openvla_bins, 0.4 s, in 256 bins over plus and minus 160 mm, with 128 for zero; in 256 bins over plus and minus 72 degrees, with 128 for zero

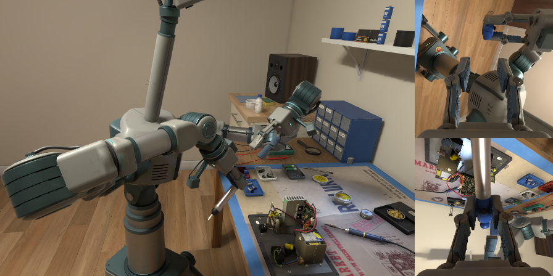R 82 118 760, 47 65 60, -61 -26 75, 20. L 150 33 804, -66 74 -12, -54 -58 -61, 40. Base. Camera 1394, 3 -92 -38

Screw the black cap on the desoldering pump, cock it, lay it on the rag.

151 150 64 101 89 124 1 132 123 129 128 128 128 106 128 128 128
